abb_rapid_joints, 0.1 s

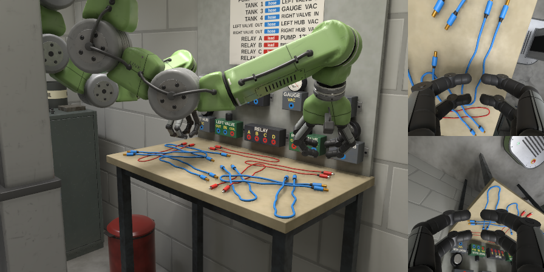R joints 49 -26 73 67 151 141 -40, 407 -417 178, 33 24 -91, -58 82 0, 13, tips 18 -15 130, 18 14 130, -18 15 130, -18 -14 130. L joints -6 -9 50 69 55 -141 69, 490 153 104, 0 -1 -100, -99 -13 0, 13, tips 18 15 131, 18 -15 130, -18 -15 130, -18 14 130. Torso joints 821. Base. Camera -340 -841 395, 66 72 -21, 73 -68 0
T_ROB_R: MoveAbsJ [49.1,-25.7,73.0,66.7,150.7,141.3,-39.7], vmax, fine, tool0;
T_ROB_R: g_MoveTo 13.3;
T_ROB_R: Set_thumb [18.4,-14.9,130.3];
T_ROB_R: Set_index [18.4,14.5,130.2];
T_ROB_R: Set_middle [-18.4,14.6,130.4];
T_ROB_R: Set_ring [-18.4,-14.4,130.2];
T_ROB_L: MoveAbsJ [-5.9,-9.0,50.1,68.7,55.4,-141.4,68.6], vmax, fine, tool0;
T_ROB_L: g_MoveTo 13.0;
T_ROB_L: Set_thumb [18.4,14.5,131.1];
T_ROB_L: Set_index [18.4,-14.5,130.2];
T_ROB_L: Set_middle [-18.4,-14.5,130.2];
T_ROB_L: Set_ring [-18.4,14.3,130.2];
Set_torso [820.6];
Set_base [0.0,0.0,0.0];

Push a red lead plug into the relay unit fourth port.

T_ROB_R: MoveAbsJ [49.3,-25.9,73.1,66.8,150.7,141.4,-39.9], vmax, fine, tool0;
T_ROB_R: g_MoveTo 13.6;
T_ROB_R: Set_thumb [18.4,-14.9,130.2];
T_ROB_R: Set_index [18.4,15.1,129.8];
T_ROB_R: Set_middle [-18.4,14.2,130.8];
T_ROB_R: Set_ring [-18.4,-15.1,129.8];
T_ROB_L: MoveAbsJ [-5.9,-9.3,50.2,68.9,55.5,-141.5,68.7], vmax, fine, tool0;
T_ROB_L: Set_thumb [18.4,14.6,131.1];
T_ROB_L: Set_index [18.4,-14.2,130.6];
T_ROB_L: Set_middle [-18.4,-14.2,130.6];
T_ROB_L: Set_ring [-18.4,14.0,130.6];
Set_base [48.8,17.0,0.3];
